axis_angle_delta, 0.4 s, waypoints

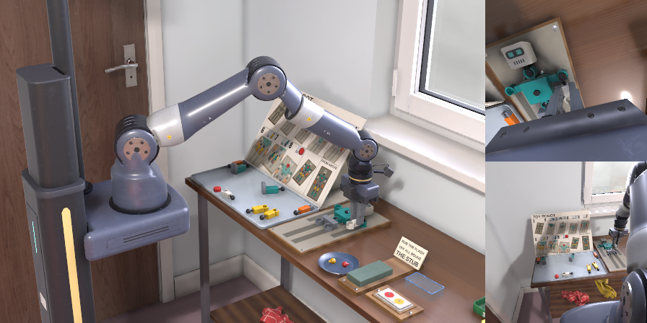R 612 -240 42, 0 1 -100, 1 -100 -1, 15. Base. Camera -629 -1614 1032, 48 77 -41, 85 -53 0

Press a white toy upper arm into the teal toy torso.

position: -0.1 0.0 -1.4; rotation: -0.40 -0.91 -0.01 0.2; gripper: 0.0
base: 0.0 0.0 0.0
